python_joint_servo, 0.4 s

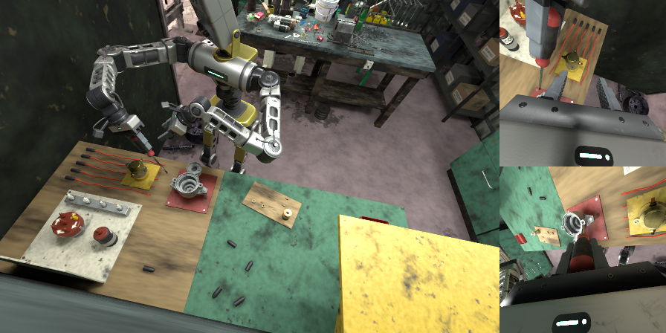R joints 97 29 -85 76 -65 78 37, 522 -51 289, -1 50 -87, 18 -85 -49, 29. L joints 74 30 -62 118 -110 69 20, 428 -39 291, 34 -65 -68, -89 -46 -1, 56. Torso joints 477. Base. Camera 835 490 996, -52 -19 -83, -47 88 9
right.servo_j([1.701, 0.506, -1.480, 1.320, -1.137, 1.367, 0.640])
right.gripper.move(0.029)
left.servo_j([1.294, 0.526, -1.080, 2.060, -1.918, 1.212, 0.356])
left.gripper.move(0.056)
torso.move(0.477)
base.move(0.000, 0.000, 0.000)

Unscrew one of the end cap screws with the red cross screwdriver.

right.servo_j([1.785, 0.458, -1.602, 1.288, -1.262, 1.522, 0.676])
right.gripper.move(0.019)
left.servo_j([1.194, 0.447, -1.191, 2.097, -2.261, 1.200, 0.612])
